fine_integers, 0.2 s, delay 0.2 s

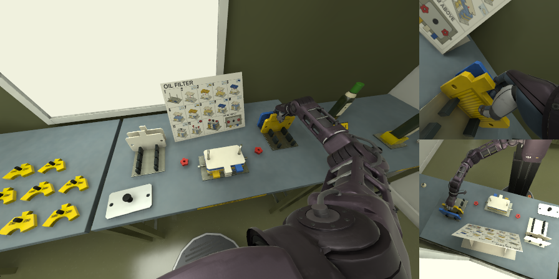R 523 -562 104, 4 -25 -97, 99 -13 7, 27, tips 13 20 104, 18 59 105, 3 59 105, -10 59 102, -23 61 92. Base. Head -20 50. Camera 123 -30 600, 60 -22 -77, -34 -94 0
52316,-56176,10369,22080,19120,-1939,2670,1255,1951,10396,1801,5891,10513,317,5872,10501,-1023,5940,10211,-2326,6130,9196,0,0,0,-3508,8730

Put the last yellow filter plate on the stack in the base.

52279,-56268,9377,22159,19107,-2104,2597,1260,2128,10398,1799,5698,10512,318,5629,10500,-1033,5698,10210,-2330,5891,9196,1,-6,0,-3499,8730
